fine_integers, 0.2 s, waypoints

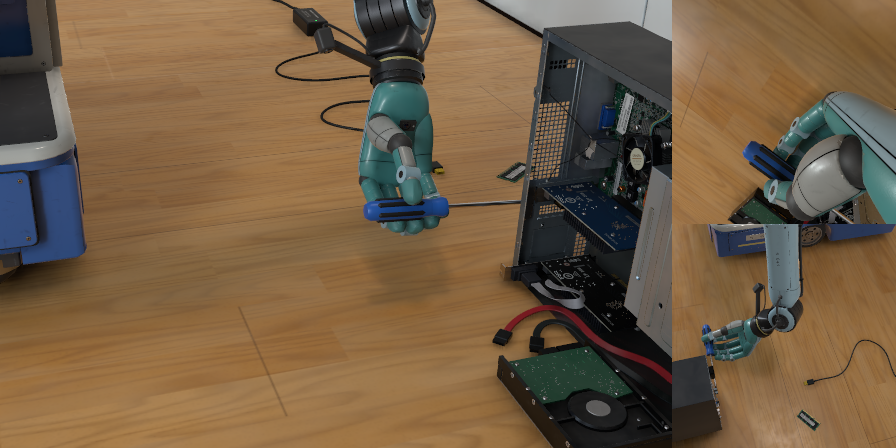R 434 617 101, 98 -7 -20, -21 -14 -97, 18, tips 19 39 148, 26 75 150, 5 74 150, -15 72 145, -33 70 130. Camera 1283 236 573, -83 29 -47, 32 95 3
43421,61716,10067,-14547,13272,-12520,1832,1915,3853,14782,2572,7541,14969,470,7391,14960,-1517,7151,14453,-3264,7022,12988

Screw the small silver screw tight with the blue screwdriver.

43374,61859,8753,-14191,13963,-11465,354,1710,5155,14379,2503,6595,14666,505,6968,14781,-1455,7029,14458,-3258,7020,12989
